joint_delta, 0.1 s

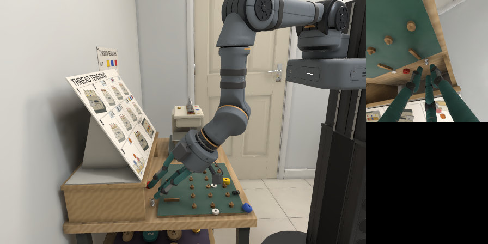R joints -53 22 82 98 59 -49 -17, 627 234 55, 65 -18 -74, -13 93 -34, 26. Torso joints 863. Base. Camera 561 832 413, -2 -96 -26, -100 2 -2

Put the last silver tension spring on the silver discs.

R505499504493493504499500
